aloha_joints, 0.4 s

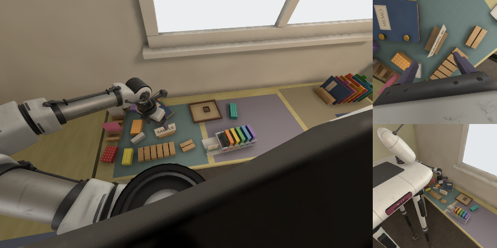R joints -66 108 98 133 -97 -64 -16, 613 -20 130, 9 -11 -99, -75 -66 1, 88. Torso joints 634. Base. Head -20 56. Camera 236 -25 648, 52 -19 -83, -35 -94 0
[-1.149, 1.892, 1.712, 2.314, -1.689, -1.113, -0.282, 0.80, 0.634, 0.000, 0.000, 0.000, -0.355, 0.982]

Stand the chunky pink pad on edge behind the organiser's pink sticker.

[-1.228, 1.906, 1.747, 2.122, -1.763, -1.181, -0.252, 0.80, 0.634, 0.000, 0.000, 0.000, -0.354, 0.981]
